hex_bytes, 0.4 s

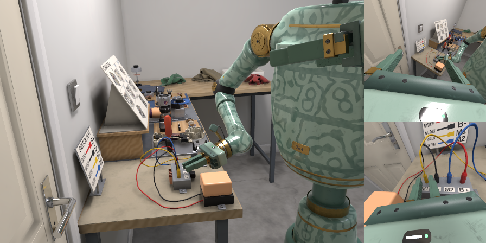R -6 463 932, -90 24 -36, -37 2 93, 18. L 168 60 438, -64 22 73, 77 13 63, 110. Base. Camera 533, -2 31 95, 100 5 0

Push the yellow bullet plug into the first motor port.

9537F567E80374D8096E2800800800800800800000800800800
